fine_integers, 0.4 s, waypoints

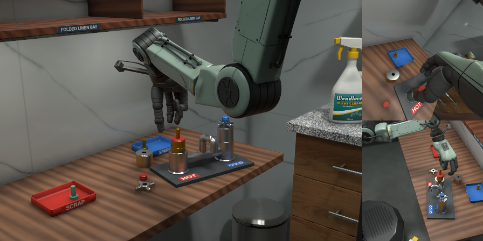R 509 -300 155, -1 0 -100, 10 -99 0, 64, tips 19 15 149, 31 98 150, 8 97 150, -13 48 79. Camera -122 720 517, 48 -83 -29, -87 -49 -1
50867,-29981,15462,31370,1594,-134,6357,1900,1483,14852,3097,9751,14962,781,9749,14995,-1326,4847,7924

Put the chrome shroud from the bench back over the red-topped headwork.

54478,-30381,12645,30026,9258,22,6429,1914,1488,14830,3110,9711,14963,778,9736,14996,-1327,4894,7901
